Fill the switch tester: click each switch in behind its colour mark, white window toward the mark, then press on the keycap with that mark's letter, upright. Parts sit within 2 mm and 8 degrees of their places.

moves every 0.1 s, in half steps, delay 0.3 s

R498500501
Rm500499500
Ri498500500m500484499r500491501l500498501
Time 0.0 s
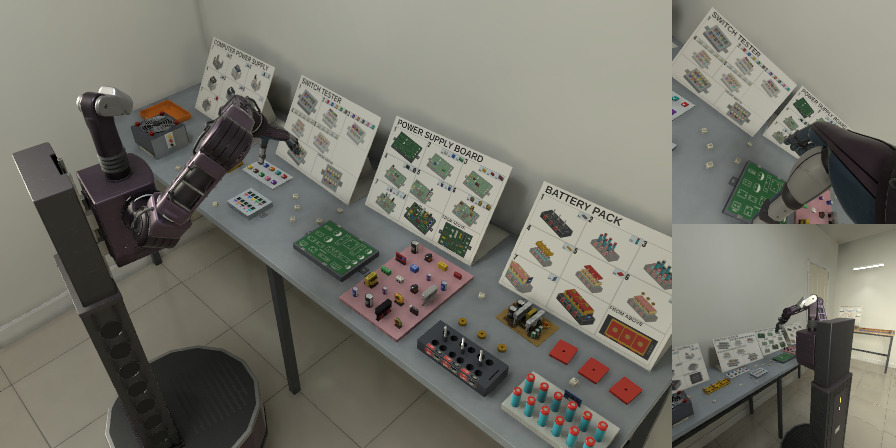C540 R447725597500600500583500555081t513490603i518589604m503590605r489590602l476588586e434665518

Ri496500500m500463488r500464495l502480506
Ri496500500m501453468r502446473l505455497
Ri497500500m502464463r502456456l506448473
Rm501484473l503468461
Rr501497481l502489470
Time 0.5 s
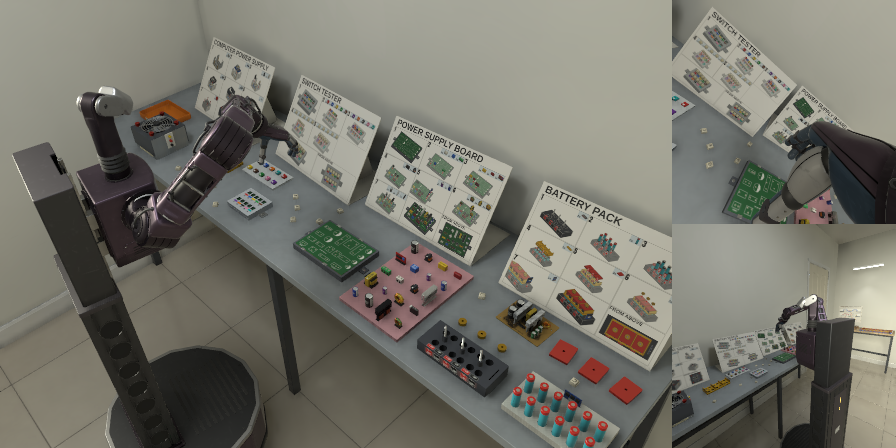C540 R447725597500600500583500555069t513490603i514589604m504553593r489553596l478566591e434665518

Rm500499494l500500486
Rr500501496l501500495
R505506496500502500500
R518518484500504500500r500500498e525524486
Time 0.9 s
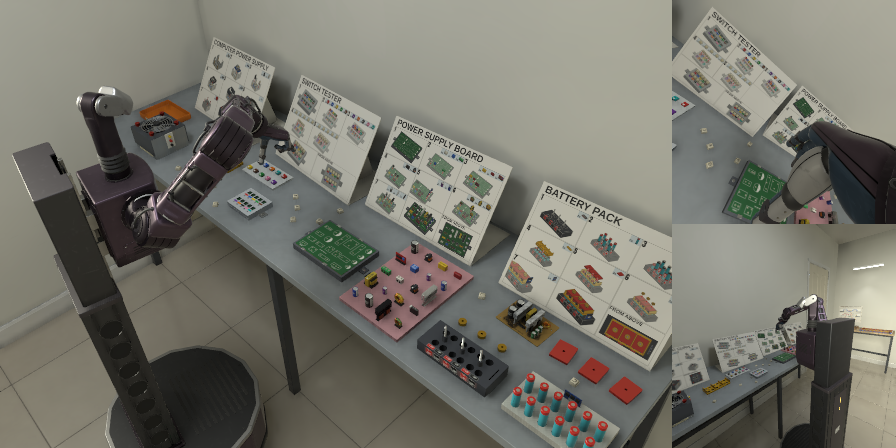C540 R447725597500600500583500555061t513489603i513589604m505537565r492533559l482532553e434665518

R540542465500510500500r500500499e538542470
R565566442500516500500t500501500i500499500e546556454
R575582434500518500500t500512501i500489501e547568449
R566588439500516500500t500512501i500486501e550580452
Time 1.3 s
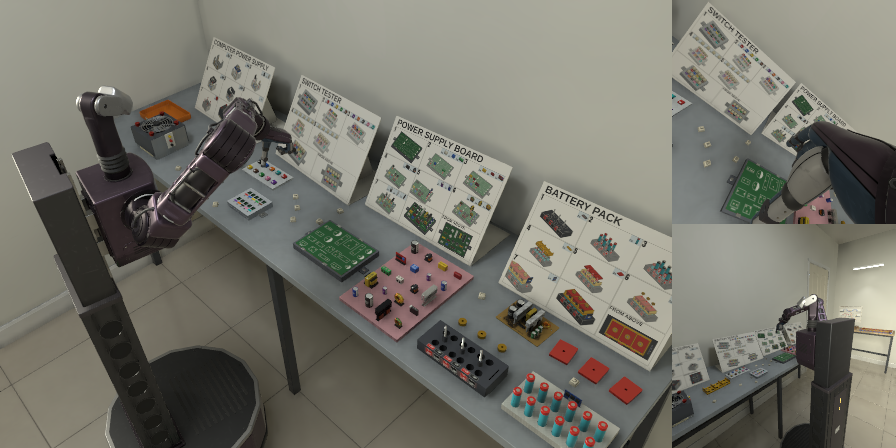C540 R451729594500600500585500553061t513489603i513589604m505536563r492534556l482533550e438669515

R546576458499512498500t500514501i500485501e539568467
R523554478t500513500i500487500
R506528493t500513500i500487500
Rt500513500i500488500
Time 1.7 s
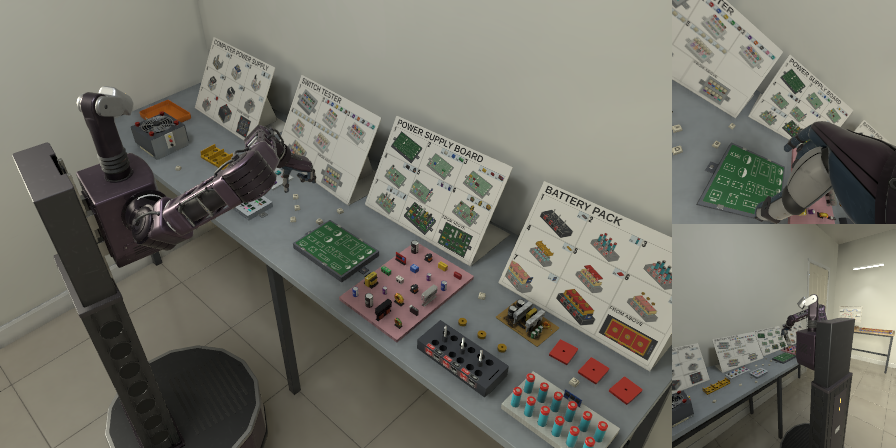C540 R463744583499600500590500544044t513500604i513577605m505536563r492534556l482533550e445679508

Rt500511500i500493500
R498500501t500508500i500495500
Rt500501499i500495499m500501499
Rt501512497i502483496m500500498r500500498l500500498
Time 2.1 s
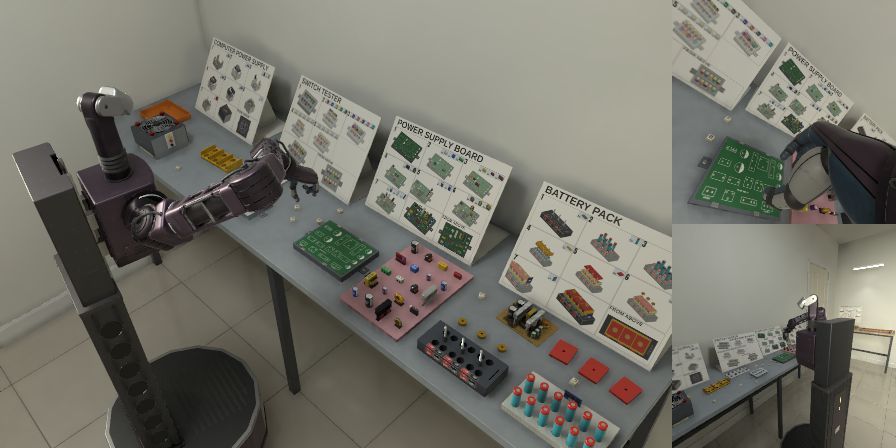C540 R465749581500600500590500543019t513517605i513561605m505536563r492534556l482533550e448685506

Rt500506499i500494499m500500499r500500499l500500499
Rt501515496i501488496m500500498r500500498l500500498
R496498501t499495501i498509502m500500501r500500501l500500501
Rt499493502
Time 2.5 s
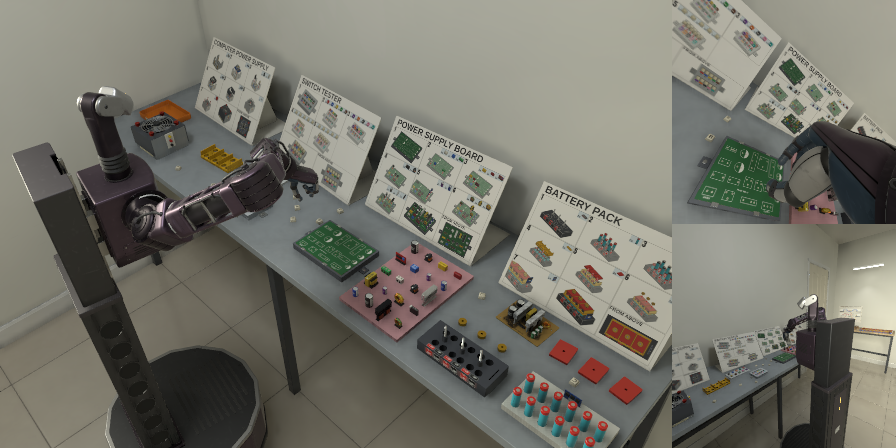C540 R465749581500600500590500543006t513524603i514550603m505536562r492534555l482533549e448685506

hold
hold
hold
B500502504
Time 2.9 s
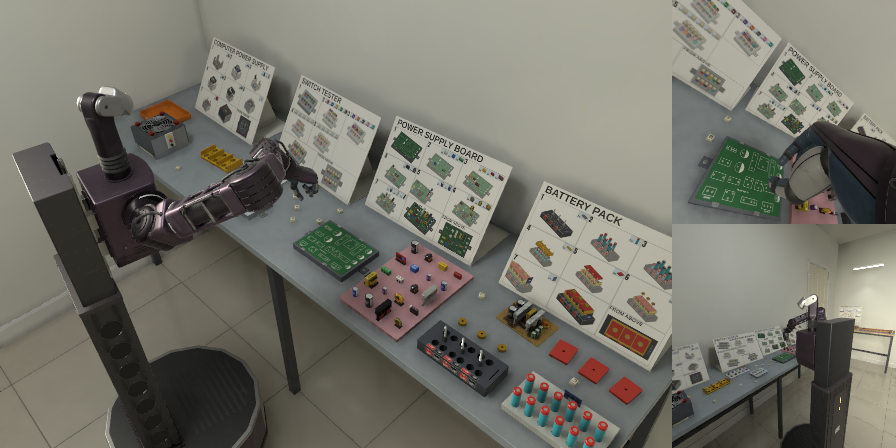C540 R465749581500600500590500543010t512524604i513556605m505536562r492533556l482533550e448685506

B499508515
B498517530
B498525544
B497532555
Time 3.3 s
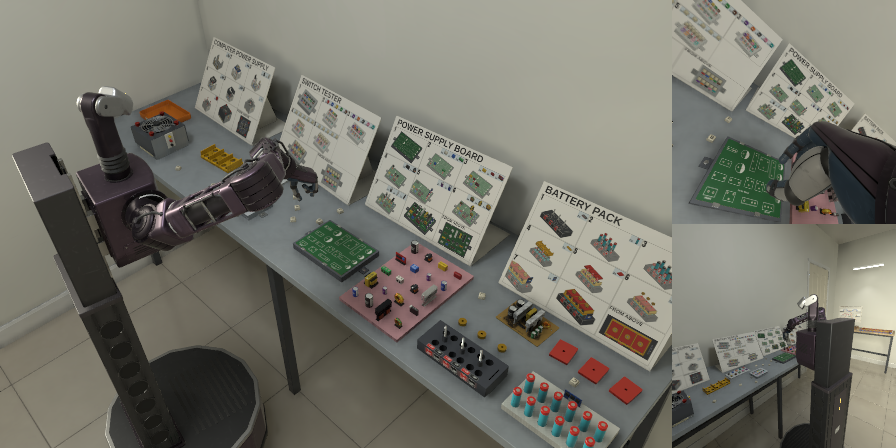C540 R465749582500600500590500543013t512521605i513557605m505536562r492534556l482533550e448685506

B495537564
B494540571
B495541574
B495541572
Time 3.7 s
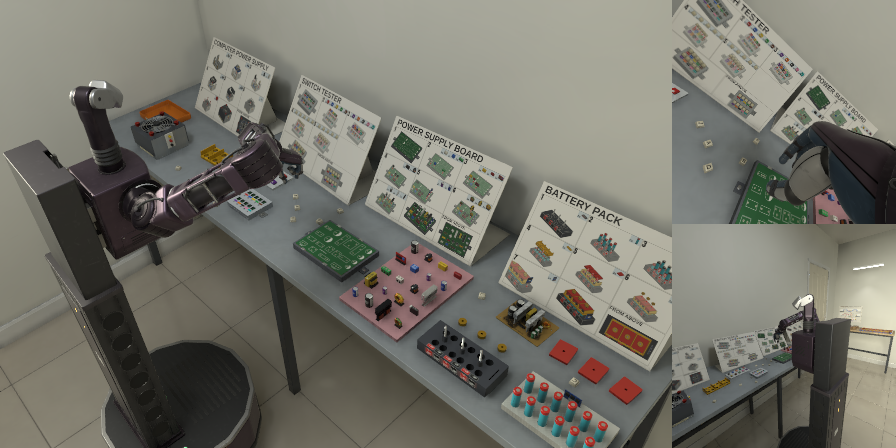C540 R451749608500600500583500556013t512521605i513557605m505536562r492534556l482533550e446685527

B495539568
B495535562
R496498498500500500500 B497529552
B498523539
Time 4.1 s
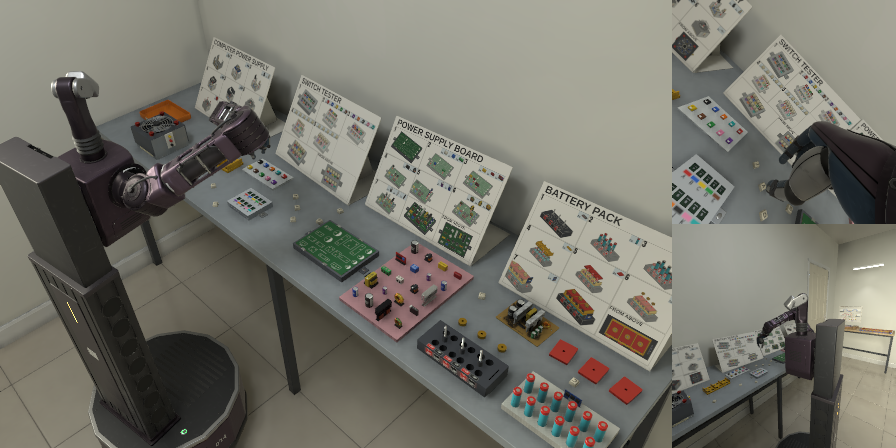C540 R419749645500600500567500574013t512521605i513557605m505536562r492534556l482533550e432685569

B499514525
B499506511
R503498496
hold
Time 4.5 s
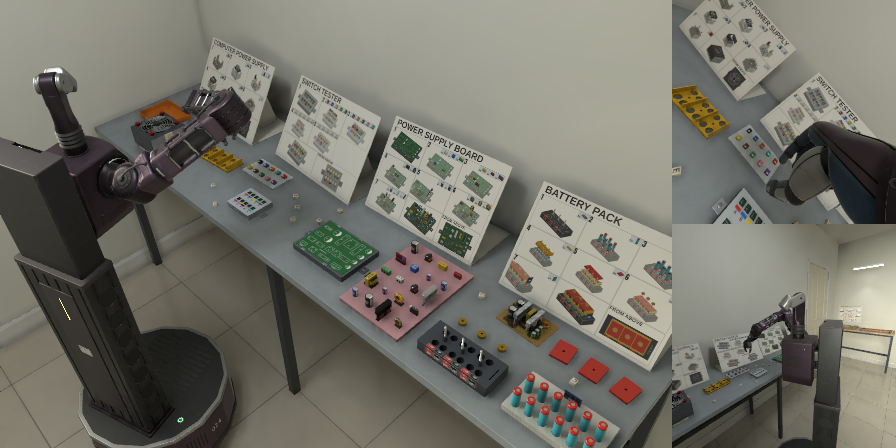C540 R400749661500600500558500581013t512521605i513557605m505536562r492534556l482533550e423685585

hold
hold
hold
hold
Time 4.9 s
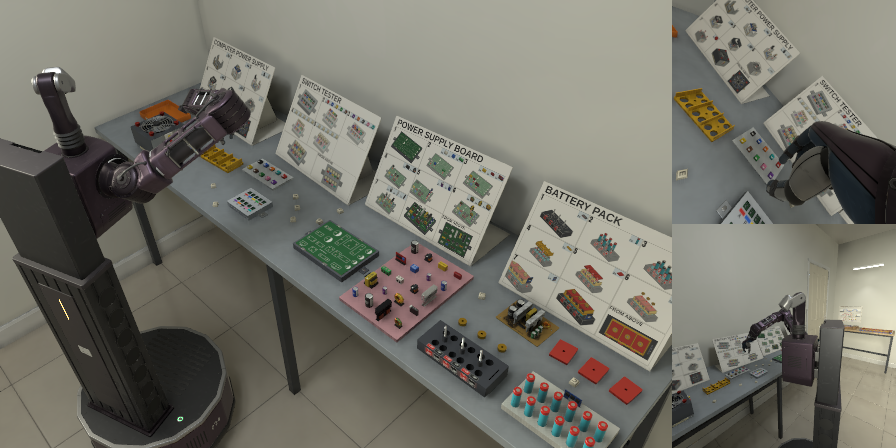C540 R399749661500600500558500582013t512521605i513557605m505536562r492534556l482533550e421685587

hold
R514510502500504500500
R534524505500508500500
R569548510500516500500e527552498
R593568515500524500500e533568499
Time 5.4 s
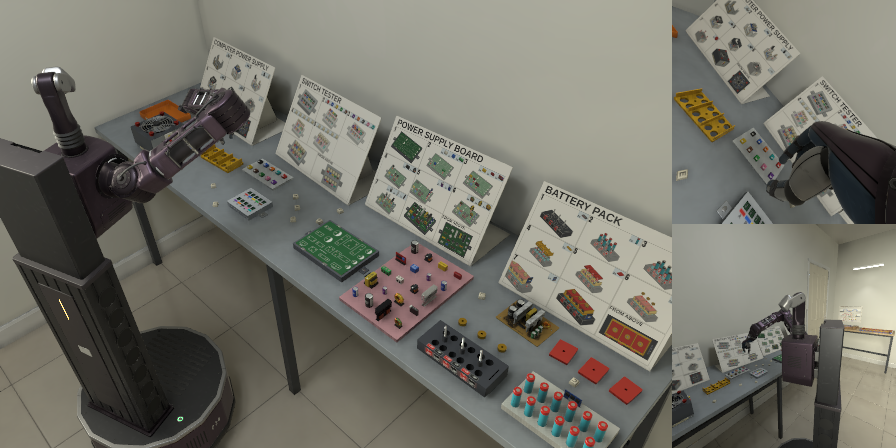C540 R399749661500600500558500582013t512521605i513557605m505536562r492534556l482533550e421685588

R599582514500526500500e532580501
R581580511500520498500e524568503
R551562507500512498500e516552504
R522538503502506498500e510536501
